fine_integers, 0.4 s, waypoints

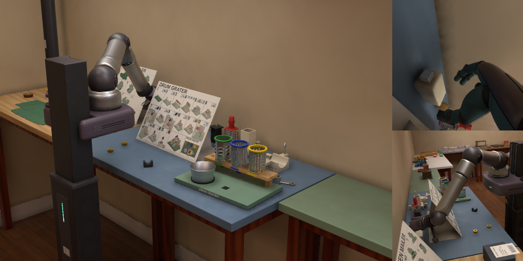R 637 167 957, -1 -82 -57, 100 0 0, 60, tips 15 9 124, 24 84 125, 6 85 125, -10 40 66, -21 39 60. Base. Camera -1103 -1708 1759, 66 68 -32, 71 -70 0
63679,16657,95703,16465,16401,-8611,6014,1490,938,12446,2361,8441,12535,629,8461,12522,-1002,4044,6600,-2137,3892,6008,0,0,0

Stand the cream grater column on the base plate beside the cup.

63660,15967,93827,16469,16408,-8575,5985,1501,907,12447,2366,8457,12533,632,8444,12519,-1014,4035,6515,-2110,3891,6018,-21,1,0
